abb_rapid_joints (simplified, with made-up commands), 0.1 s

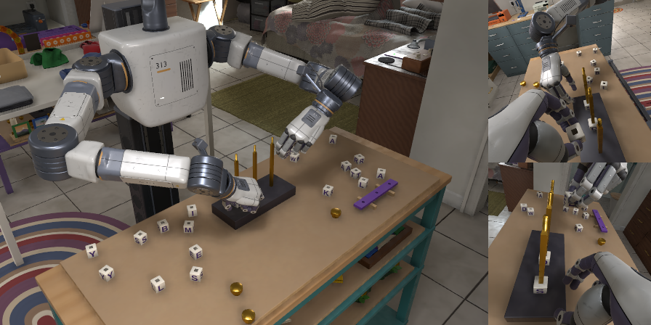R joints 83 43 -92 87 124 -59 -29, 522 -99 885, -37 15 -92, 35 94 1, 36, tips 15 21 124, 23 72 125, 7 72 125, -10 40 65, -22 40 58. L joints 72 30 -56 82 107 -89 -20, 524 65 981, -40 -8 -91, -21 98 0, 19, tips 15 -30 124, 23 -64 125, 6 -63 125, -10 -42 56, -22 -41 51. Torso joints 628. Base. Camera 1189 -668 1564, -63 56 -53, 67 74 -1
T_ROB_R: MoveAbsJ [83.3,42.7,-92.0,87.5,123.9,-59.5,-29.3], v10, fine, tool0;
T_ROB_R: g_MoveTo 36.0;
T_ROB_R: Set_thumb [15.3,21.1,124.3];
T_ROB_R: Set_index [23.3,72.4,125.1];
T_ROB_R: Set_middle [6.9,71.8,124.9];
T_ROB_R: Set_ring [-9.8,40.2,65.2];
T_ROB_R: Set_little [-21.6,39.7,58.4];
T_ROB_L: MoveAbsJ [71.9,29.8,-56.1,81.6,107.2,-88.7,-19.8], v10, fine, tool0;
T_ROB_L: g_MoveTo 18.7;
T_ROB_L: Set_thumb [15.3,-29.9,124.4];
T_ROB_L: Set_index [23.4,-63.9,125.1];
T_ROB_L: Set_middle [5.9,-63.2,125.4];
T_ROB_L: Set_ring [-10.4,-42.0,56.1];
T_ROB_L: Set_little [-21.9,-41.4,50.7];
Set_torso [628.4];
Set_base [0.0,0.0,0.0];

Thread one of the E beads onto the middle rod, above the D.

T_ROB_R: MoveAbsJ [83.6,52.1,-93.1,94.9,121.4,-54.1,-23.0], v400, fine, tool0;
T_ROB_R: g_MoveTo 35.6;
T_ROB_R: Set_thumb [15.7,20.7,124.3];
T_ROB_R: Set_index [23.3,72.5,125.0];
T_ROB_R: Set_middle [6.8,71.9,124.9];
T_ROB_R: Set_ring [-9.8,40.4,65.4];
T_ROB_R: Set_little [-21.4,39.7,58.6];
T_ROB_L: MoveAbsJ [74.9,24.9,-56.4,78.7,108.3,-91.2,-20.7], v200, fine, tool0;
T_ROB_L: g_MoveTo 4.2;
T_ROB_L: Set_thumb [17.2,-51.0,117.5];
T_ROB_L: Set_index [22.6,-54.2,122.3];
T_ROB_L: Set_middle [5.5,-52.9,121.2];
T_ROB_L: Set_ring [-10.6,-42.2,56.0];
T_ROB_L: Set_little [-21.4,-41.0,50.8];
Set_base [0.0,-0.1,0.0];
